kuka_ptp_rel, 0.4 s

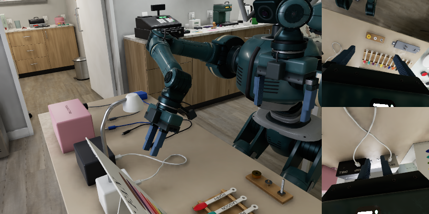R joints 109 11 -109 88 -101 68 -101, 563 4 85, 51 2 -86, -4 100 0, 29. L joints 148 56 -117 116 -53 98 -125, 340 241 231, 0 0 -100, 0 100 0, 110. Torso joints 257. Base. Camera 859 565 484, -48 -79 -39, -84 54 -6

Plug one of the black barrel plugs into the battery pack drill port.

R: PTP_REL {A1 3.84, A2 17.86, A3 -2.71, A4 22.39, A5 -3.92, A6 -3.24, A7 -1.46}
L: PTP_REL {A1 -0.02, A2 0.01, A3 -0.01, A4 0.08, A5 -0.03, A6 -0.06, A7 0.05}
